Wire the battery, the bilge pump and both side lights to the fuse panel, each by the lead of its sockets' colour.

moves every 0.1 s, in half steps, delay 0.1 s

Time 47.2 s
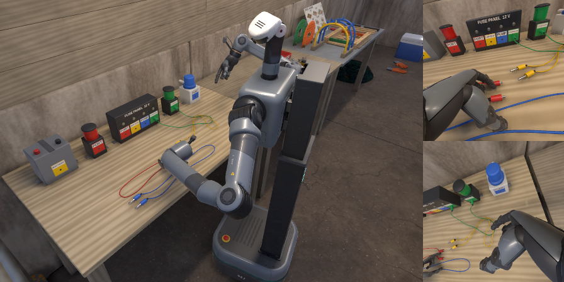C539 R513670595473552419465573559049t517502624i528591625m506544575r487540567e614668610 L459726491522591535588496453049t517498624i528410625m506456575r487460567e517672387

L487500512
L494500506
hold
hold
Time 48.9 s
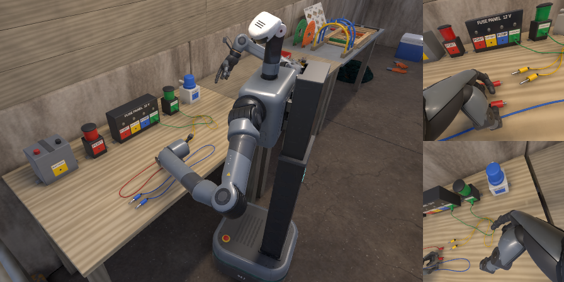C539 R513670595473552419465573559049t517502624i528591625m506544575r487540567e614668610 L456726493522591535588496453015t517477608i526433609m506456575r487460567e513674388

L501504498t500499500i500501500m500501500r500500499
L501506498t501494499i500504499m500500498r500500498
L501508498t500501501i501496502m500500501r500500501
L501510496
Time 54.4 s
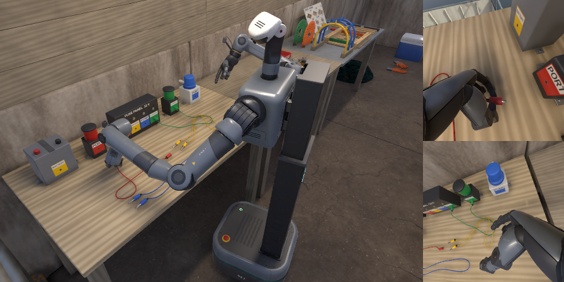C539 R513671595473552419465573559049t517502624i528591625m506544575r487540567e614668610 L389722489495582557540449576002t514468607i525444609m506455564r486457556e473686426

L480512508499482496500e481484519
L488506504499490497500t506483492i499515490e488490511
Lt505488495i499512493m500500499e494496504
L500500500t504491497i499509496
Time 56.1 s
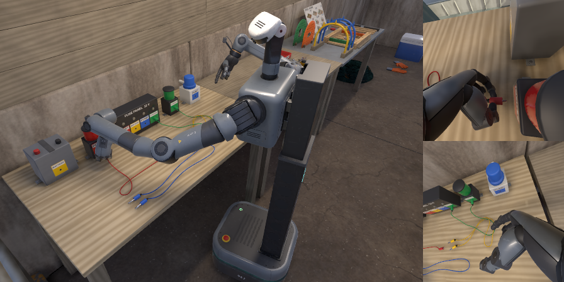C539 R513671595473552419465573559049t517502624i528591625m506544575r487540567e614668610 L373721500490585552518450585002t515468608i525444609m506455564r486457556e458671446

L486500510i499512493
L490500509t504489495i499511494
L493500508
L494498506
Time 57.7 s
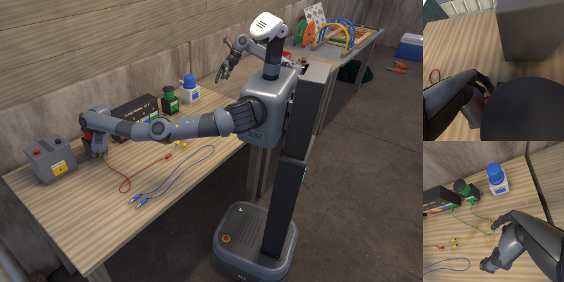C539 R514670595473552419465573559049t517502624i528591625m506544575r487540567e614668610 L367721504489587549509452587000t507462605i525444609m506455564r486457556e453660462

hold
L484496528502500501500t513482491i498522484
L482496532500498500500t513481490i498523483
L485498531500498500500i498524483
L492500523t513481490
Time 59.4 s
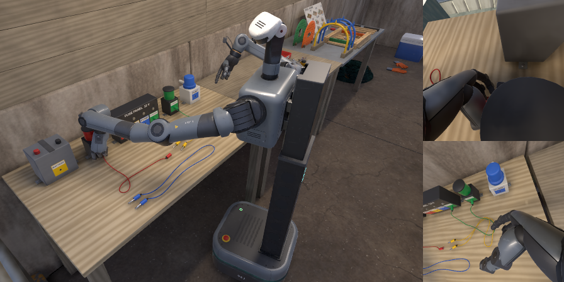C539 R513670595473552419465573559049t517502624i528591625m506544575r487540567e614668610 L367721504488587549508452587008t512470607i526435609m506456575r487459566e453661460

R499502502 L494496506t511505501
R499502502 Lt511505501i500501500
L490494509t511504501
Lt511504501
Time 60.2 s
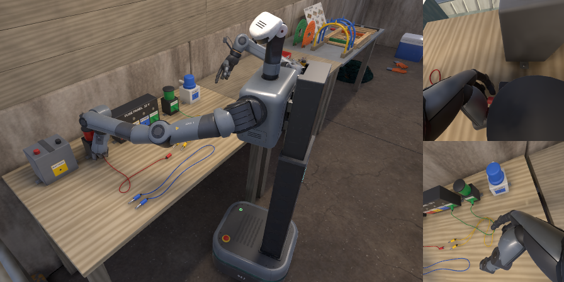C539 R514670595473552419465573559049t517502624i528591625m506544575r487540567e614668610 L368721503488586549510452587009t516471607i526436609m506456575r487460566e454662459

L527486482501500498500
R500500500 L543484473501508503500t506506500i500498500
L557488469502522507500t497502500
L564488467504534512500t493499500i500497500
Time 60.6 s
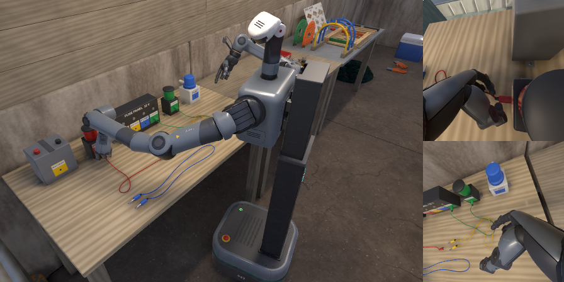C539 R513671596473552419466573559049t517502624i528591625m506544575r487540567e614668610 L374719500488586550515452586014t527476608i526435609m506456575r487460566e456667447

R501498498 L566484470505542515500t492497500
R498500499 L565484476505544517500t494498499
L565484483505546517500
L566486487507546517500
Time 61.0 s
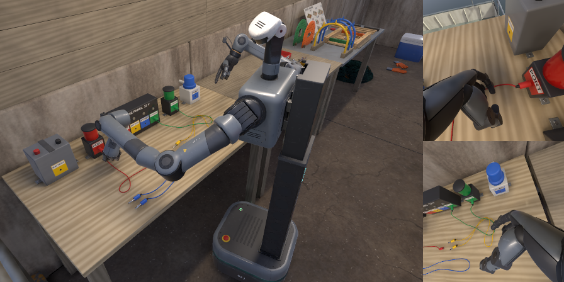C539 R513671595473552419465573559049t517502624i528591625m506544575r487540567e614668610 L389716495494583555545453576013t518474608i526433609m506456575r487460566e464672425

L567484490507546517500i500501500
R503498499 L568484492507544517500
L566486493507544517500
L567488496505546517500
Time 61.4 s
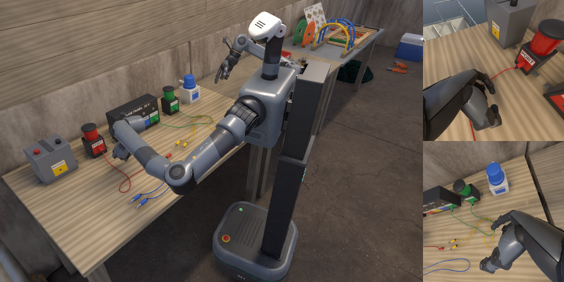C539 R513670595473552419465573559049t517502624i528591625m506544575r487540567e614668610 L403713493503581559573458554013t517474607i526434609m506456575r487460566e475669408

L566488498505546517500
L566488500507544517500
L568490500507544517500
L567492502507544517500
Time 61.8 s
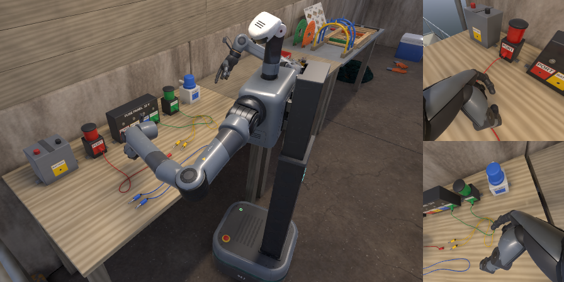C539 R513670595473552419465573559049t517502624i528591625m506544575r487540567e614668610 L418710492512580559592468525013t517474607i526434609m506456575r487460566e485663397

L566496504507544517500
L566502506507544517500
L561510507505542517500
L553516506505538515500
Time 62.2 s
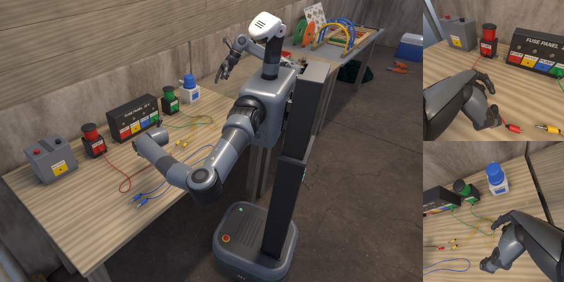C539 R513670595473552419465573559049t517502624i528591625m506544575r487540567e614668610 L433710493520580557598481492013t517474607i526434609m506456575r487460566e494658389

L539524505506534513500
L524528504505528510500
L511526504502520507500
L504520501502512505500
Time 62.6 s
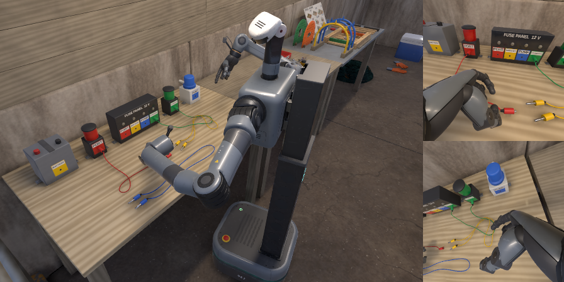C539 R513670595473552419465573559049t517502624i528591625m506544575r487540567e614668610 L440715494526580554595490469013t517474607i526434609m506456575r487460566e500660387

L502510501501506503500
hold
L500500500
hold
hold
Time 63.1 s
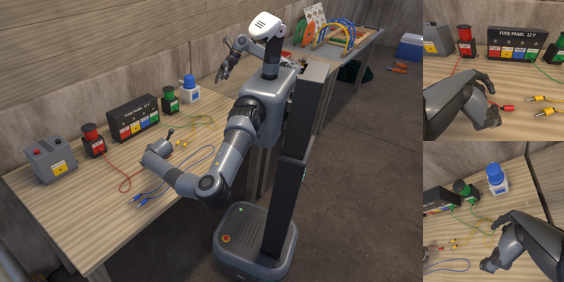C539 R513670595473552419465573559049t517502624i528591625m506544575r487540567e614668610 L441717494527580553593491465013t517474607i526434609m506456575r487460566e500662388

hold
L507510511494502504500
L516520522487502508500
L521530531482502511500e475516517
L521536531478502514500
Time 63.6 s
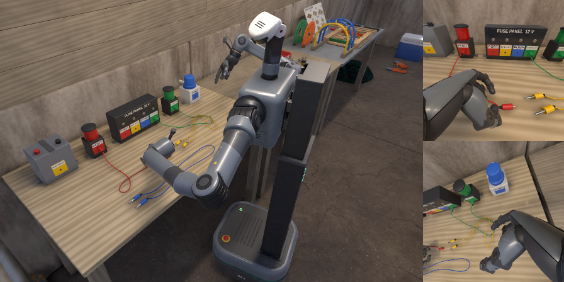C539 R513670595473552419465573559049t517502624i528591625m506544575r487540567e614668610 L442720496525583549593493465013t517474607i526434609m506456575r487460566e498662389

L517534525483500513500
L509530516488500509500
L506528508492500504500
R500500500 L503522503
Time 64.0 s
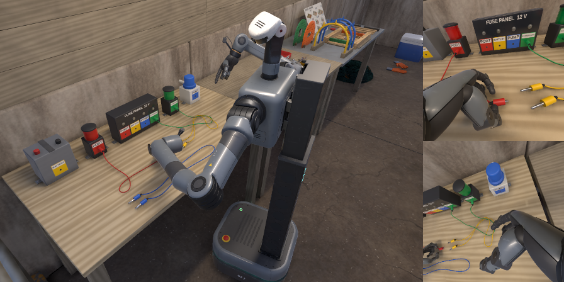C539 R513670595473552419465573559049t517502624i528591625m506544575r487540567e614668610 L445727502518590539594496465013t517474607i526434609m506456575r487460566e495669393

L502512501
hold
hold
hold
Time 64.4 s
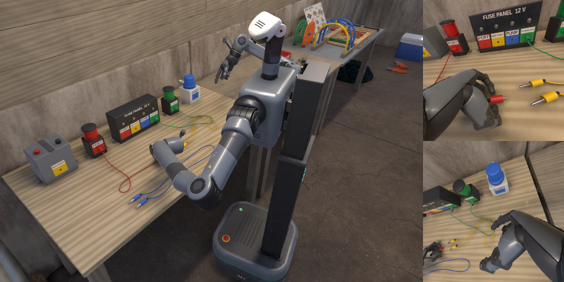C539 R513671595473552419465573559049t517502624i528591625m506544575r487540567e614668610 L446730502518591537594496465013t517474607i526434609m506456575r487460566e494671394

L498502499
L498506499
L500506500t500496500i500505500
hold
Lt500496500i500505500
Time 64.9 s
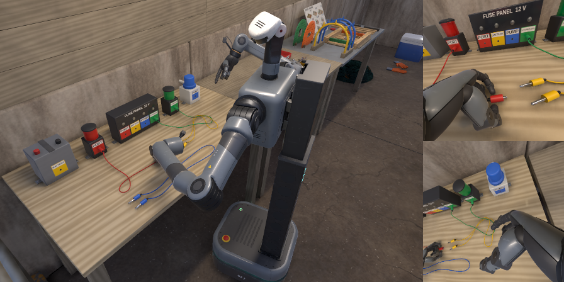C539 R513671595473552419465573559049t517502624i528591625m506544575r487540567e614668610 L446731502518591537594496465011t517473607i526435609m506456575r487460566e495671394

Li500505500
Lt500498500i500505500
Lt500498500i500505500
L500504500t500499500i500502499
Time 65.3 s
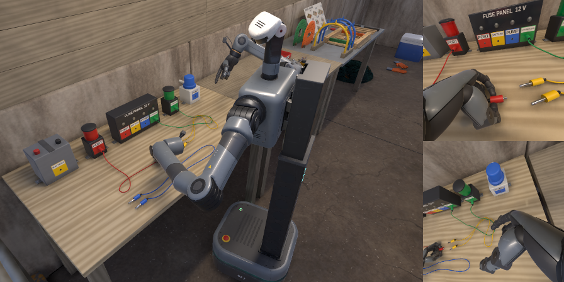C539 R513671595473552419465573559049t517502624i528591625m506544575r487540567e614668610 L446731502518591537594496465005t517470607i525441609m506456575r487460566e495671394

L500508500t501495498i500506497m500500497r500500498
L501510498t501491497i499509495r500500497
L501510498t501491497m500500497
Lm500500497r500500497
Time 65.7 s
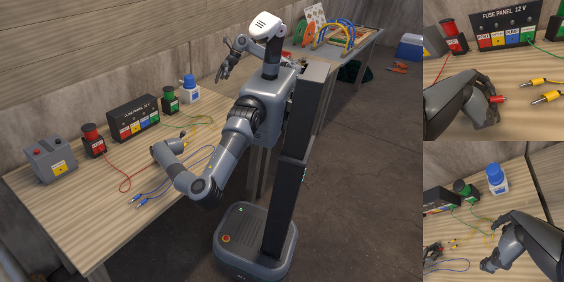C539 R513670595473552419465573559049t517502624i528591625m506544575r487540567e614668610 L446731502518591537594496465003t518469607i525443609m506456573r487460565e495671394

Lm500500497r500500497
L498510499i499509496m500500497
Lm500500497r500500497
hold
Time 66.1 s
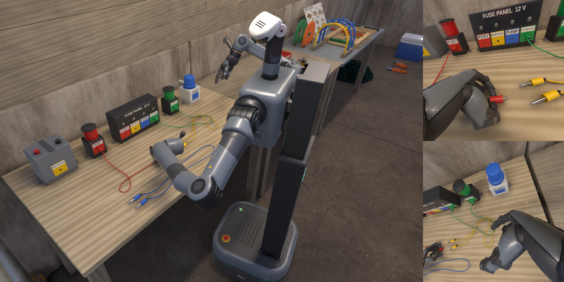C539 R513670595473552419465573559049t517502624i528591625m506544575r487540567e614668610 L446731502518591537594496465003t518469606i525443609m506456569r487460561e495671394

Lm500500497r500499497
hold
L498504499t502487495i499512492m500500497
L496494501500498500500t502483493i499515490m500499498r500499499
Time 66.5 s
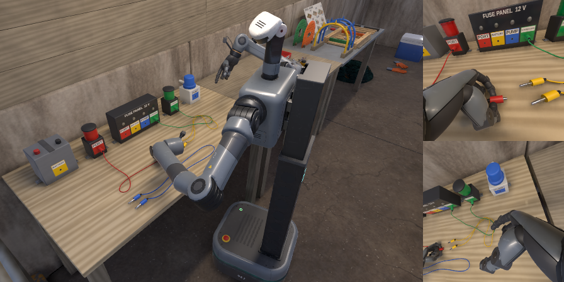C539 R513670595473552419465573559049t517502624i528591625m506544575r487540567e614668610 L446731502518591537594496465003t517469606i525443609m506456566r487459558e495671394

L490484503501490496500i499516490
L485476505501482492500r500499499
L482474509502472488500t505483492r500499499
L475472512503464484500
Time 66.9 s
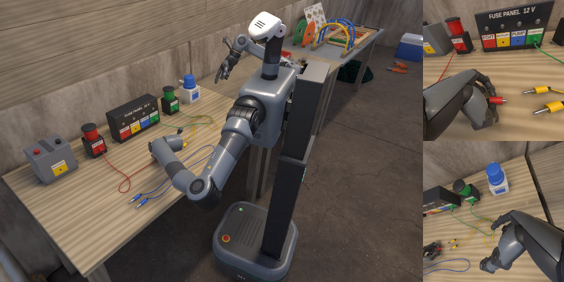C539 R513670595473552419465573559049t517502624i528591625m506544575r487540567e614668610 L443728503518590539596492474002t515468607i525444608m506455564r487458557e494672395

L467474516502460482500
L464478517502458482500
L464482519502458482500e477538543
L464486519502458482500e475538548
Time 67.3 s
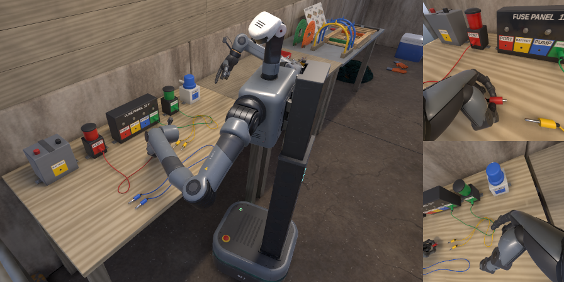C539 R513671595473552419465573559049t517502624i528591625m506544575r487540567e614668610 L436723507517587547598479503002t515468607i525444608m506455564r486457556e490678401

L462490518502458482500
L460492518502458482500
R500500500 L459494520501460484500
L461496520501460484500
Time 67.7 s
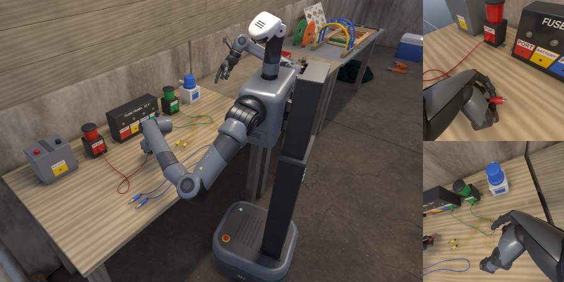C539 R513671595473552419465573559049t517502624i528591625m506544575r487540567e614668610 L428720511513583554588466532002t515468607i525444608m506455564r486457556e484685411

L461498520502458482500
L461500520502458482500e475518561
L461502520502458482500
L462504523502458482500
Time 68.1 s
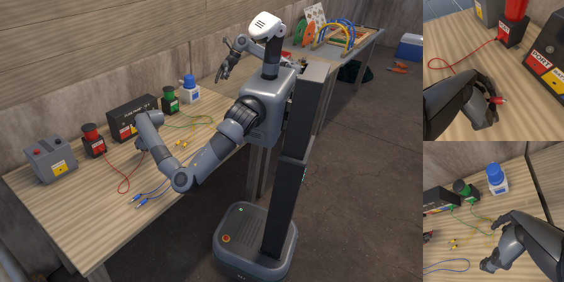C539 R513671595473552419465573559049t517502624i528591625m506544575r487540567e614668610 L419720516507581558569454556002t515468607i525444608m506455564r486457556e477688423

L463504521502460482500e466488548
L467506520501464484500e465480541
L471508517503468486500e467478533
L478508516502472488500e477484528
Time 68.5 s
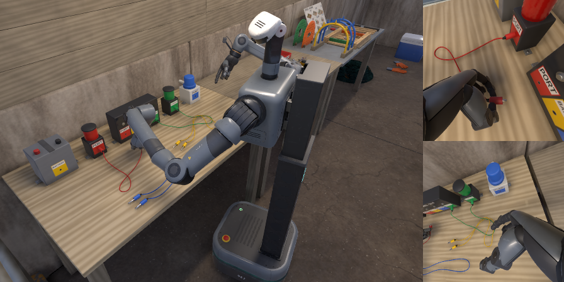C539 R513671595473552419465573559049t517502624i528591625m506544575r487540567e614668610 L411721520500580560544446572002t515468607i525444608m506455564r486457556e471687434

L482506511501478492500e485490524
L488506509500484494500
L494506504
hold
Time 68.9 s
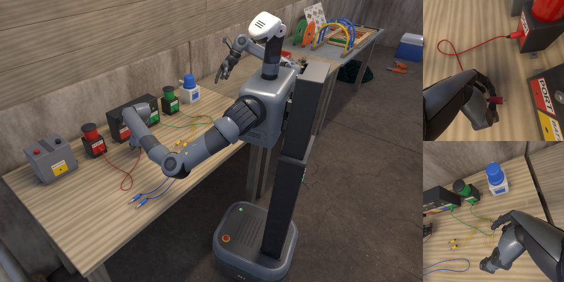C539 R513671595473552419465573559049t517502624i528591625m506544575r487540567e614668610 L408722523496579561529443577002t515468607i525444608m506455564r486457556e467685439

L500500500500498500500
hold
hold
hold
L486496510499496497500e486486516
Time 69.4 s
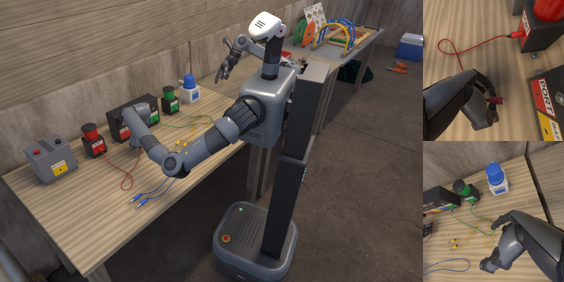C539 R513671595473552419465573559049t517502624i528591625m506544575r487540567e614668610 L408723523495579561528443577002t515468607i525444608m506455564r486457556e467685440

L471494522498490495500e474472533
L462494529496488492500e470468549
L462496529496488494500
L468496525497492497500
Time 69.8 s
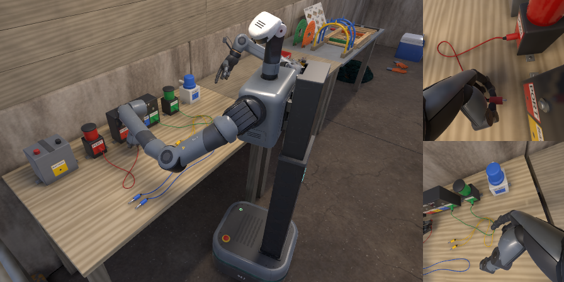C539 R513671595473552419465573559049t517502624i528591625m506544575r487540567e614668610 L402722526494580559522443579002t515468607i525444608m506455564r486457556e463680446

L476496521
L482498515
L485500512
L488500509
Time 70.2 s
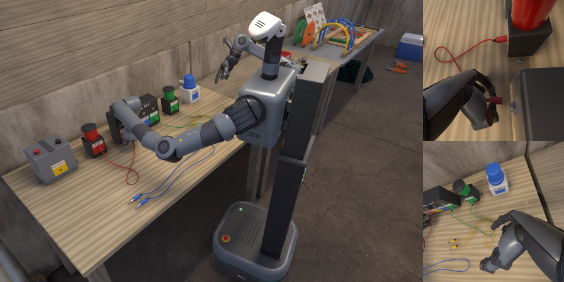C539 R513671595473552419465573559049t517502624i528591625m506544575r487540567e614668610 L397721531494581558518444581002t515468607i525444608m506455564r486457556e460677454

L491498507
L494500506
L494498506500498500500
L493498508498496499500
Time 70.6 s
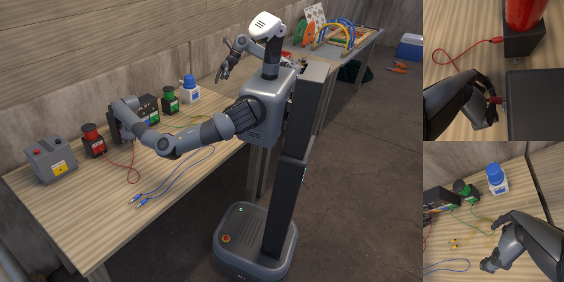C539 R513671595473552419465573559049t517502624i528591625m506544575r487540567e614668610 L395721532494582558518444581002t514468607i525444608m506455564r486457556e459675456

L492498512499496497500
L488498515499496497500
L485498518499494497500
L482498521499494497500
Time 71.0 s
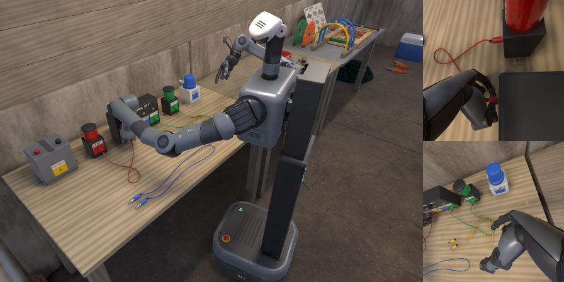C539 R513670595473552419465573559049t517502624i528591625m506544575r487540567e614668610 L394721533493582556514445582001t513467606i525444608m506455564r486457556e459674459

L481498523498496499500e489472530
L478498526
R496504505 L476498526500500500500
L482498521
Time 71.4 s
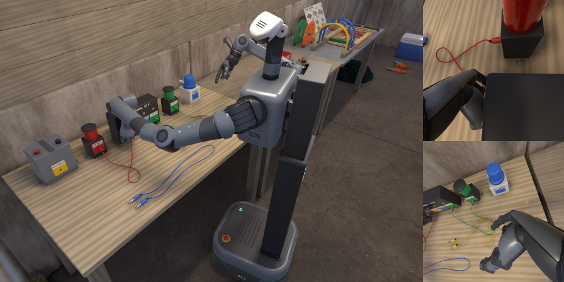C539 R514670594473552419465573559049t517502624i528591625m506544575r487540567e614667610 L392721534492583555510446584000t511465605i525444608m506455564r486457556e457670463

hold
hold
L498498506
R494502504 L503498497t507489496i499513493
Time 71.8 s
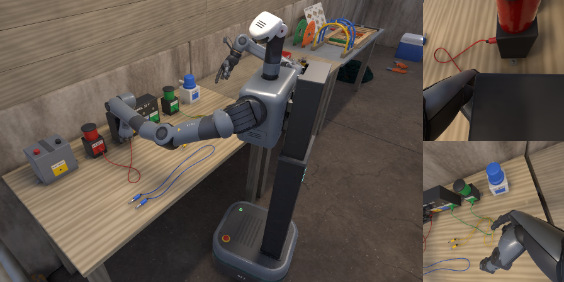C539 R514670595473552419465573559049t517502624i528591625m506544575r487540567e614668609 L391721535492583555511446584000t510464605i525443608m506455564r486457556e457669465

L503498497t502496499i500505498
Lt499500500i500499500
L503500499t499501499
R500500500 Lt500502499i500499499
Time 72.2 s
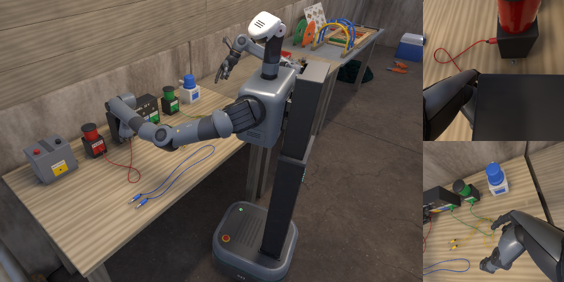C539 R513671595473552419466573559049t517502624i528591625m506544575r487540567e614667610 L391721535492583555511446583000t510465606i525442609m506455564r486457556e457670463

L503502499500498500500t500502499i500499499
Lt501505500i500495499m500500502r500501502
Lt505506502i501494500m500501505r500501505
Lt505504502m500502509r500503506
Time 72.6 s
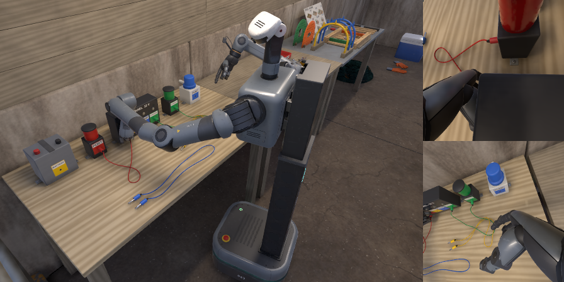C539 R513671595473552419465573559049t517502624i528591625m506544575r487540567e614667610 L391721535492583555510446583005t510468605i525440608m506455564r486457557e457670463

Lt506503503i500498501m500501509r500502506
L497498501t507502502m500500507r500501505
R500500500 L506494496500500500500t508502502i500501500m500499503r500500504
L515490486
